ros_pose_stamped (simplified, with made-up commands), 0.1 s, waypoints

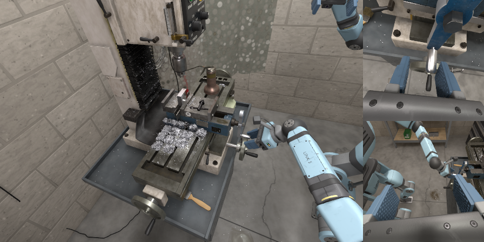R 435 -219 1292, -10 92 -39, 98 16 10, 94. L 597 108 902, 77 0 -64, 0 -100 0, 46. Camera 563 650 1540, 39 -60 -70, -90 -42 -13
right_pose: {position: {x: 0.4346, y: -0.2187, z: 1.2921}, orientation: {x: -0.519, y: -0.651, z: -0.392, w: 0.392}}
right_gripper: {position: 0.0940}
left_pose: {position: {x: 0.5969, y: 0.1077, z: 0.9020}, orientation: {x: -0.906, y: -0.001, z: -0.424, w: 0.002}}
left_gripper: {position: 0.0458}

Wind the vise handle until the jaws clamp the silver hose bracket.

right_pose: {position: {x: 0.4342, y: -0.2185, z: 1.2924}, orientation: {x: -0.519, y: -0.651, z: -0.392, w: 0.392}}
left_pose: {position: {x: 0.5346, y: 0.1224, z: 0.9220}, orientation: {x: -0.904, y: 0.000, z: -0.427, w: 0.000}}
